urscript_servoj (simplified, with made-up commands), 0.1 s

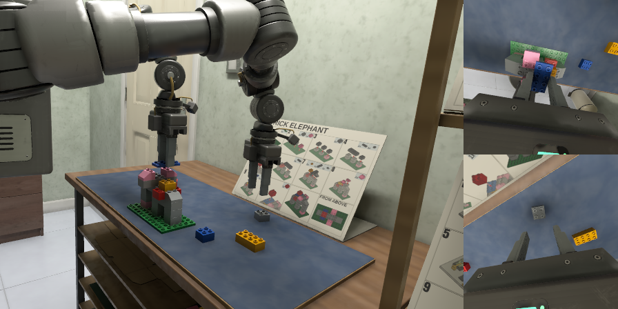R joints 106 13 -120 76 -67 21 -16, 610 -168 884, -1 1 -100, -19 -98 -1, 50. L joints 113 -5 -102 106 -70 18 24, 407 -37 943, 0 0 -100, 3 -100 0, 31. Torso joints 666. Base. Camera 44 -755 1127, 61 77 -19, 79 -61 8
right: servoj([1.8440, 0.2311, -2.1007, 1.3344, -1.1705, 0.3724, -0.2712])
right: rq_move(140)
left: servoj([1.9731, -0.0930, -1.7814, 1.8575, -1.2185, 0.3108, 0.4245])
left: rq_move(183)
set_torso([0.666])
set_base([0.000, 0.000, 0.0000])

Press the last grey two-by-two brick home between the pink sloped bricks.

right: servoj([1.7905, 0.2084, -2.1291, 1.2340, -1.1517, 0.3679, -0.2873])
left: servoj([1.9598, -0.1516, -1.7822, 1.7932, -1.2229, 0.3144, 0.4496])
left: rq_move(255)
set_base([0.000, 0.000, -0.0003])
